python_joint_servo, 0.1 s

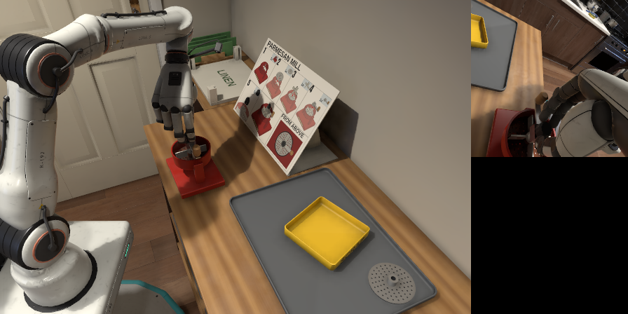R joints -61 21 84 -69 138 99, 350 366 170, -1 0 -100, -3 -100 0, 25, tips 21 41 177, 34 87 178, 9 87 178, -14 57 94, -30 55 84. Torso joints 395. Camera 528 -448 786, -4 75 -66, 100 2 -4
arm.servo_j([-1.067, 0.365, 1.472, -1.208, 2.414, 1.734])
arm.gripper.move(0.025)
arm.move_thumb(0.021, 0.041, 0.177)
arm.move_index(0.034, 0.087, 0.178)
arm.move_middle(0.009, 0.087, 0.178)
arm.move_ring(-0.014, 0.057, 0.094)
arm.move_little(-0.030, 0.055, 0.084)
torso.move(0.395)

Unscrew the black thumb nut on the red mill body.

arm.gripper.move(0.009)
arm.move_thumb(0.021, 0.048, 0.176)
arm.move_index(0.034, 0.084, 0.178)
arm.move_middle(0.009, 0.085, 0.178)
arm.move_ring(-0.014, 0.057, 0.093)
arm.move_little(-0.030, 0.056, 0.084)
